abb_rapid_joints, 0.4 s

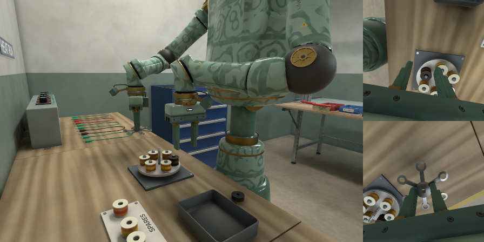R joints 44 20 -74 84 77 -99 96, 402 -84 111, 1 0 -100, -9 -100 0, 27. L joints 14 31 -54 113 67 -116 17, 275 146 110, -1 0 -100, 98 20 -1, 45. Torso joints 511. Base. Camera 437 715 320, -25 -94 -23, -97 25 1
T_ROB_R: MoveAbsJ [44.3,19.7,-73.9,83.7,76.8,-99.1,96.2], vmax, fine, tool0;
T_ROB_R: g_MoveTo 27.2;
T_ROB_L: MoveAbsJ [14.3,31.0,-54.1,113.0,67.2,-115.8,17.5], vmax, fine, tool0;
T_ROB_L: g_MoveTo 45.1;
Set_torso [511.3];
Set_base [0.0,0.0,0.0];

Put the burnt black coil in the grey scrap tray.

T_ROB_R: MoveAbsJ [44.4,25.9,-71.8,84.1,78.1,-96.7,89.5], vmax, fine, tool0;
T_ROB_R: g_MoveTo 0.4;
T_ROB_L: MoveAbsJ [22.0,24.7,-59.2,105.4,69.1,-115.8,-4.1], vmax, fine, tool0;
T_ROB_L: g_MoveTo 42.1;
